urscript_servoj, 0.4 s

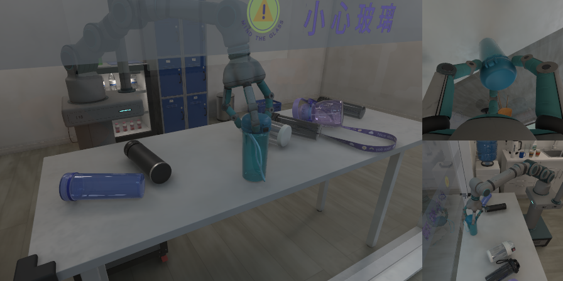R joints -34 62 -10 47 -1 67 0, 738 391 184, 20 12 -97, 81 54 23, 80, tips 0 -37 180, 48 29 179, -48 30 179. Camera 1314 -37 434, -82 42 -40, 46 89 -2
servoj([-0.5854, 1.0878, -0.1792, 0.8251, -0.0102, 1.1775, 0.0048])
rq_move(144)
set_thumb([0.000, -0.037, 0.180])
set_index([0.048, 0.029, 0.179])
set_middle([-0.048, 0.030, 0.179])

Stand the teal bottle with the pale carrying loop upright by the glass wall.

servoj([-0.5885, 1.1346, -0.1897, 0.7567, -0.0251, 1.2138, 0.0835])
rq_move(165)
set_thumb([0.000, -0.031, 0.178])
set_index([0.041, 0.024, 0.178])
set_middle([-0.042, 0.026, 0.178])
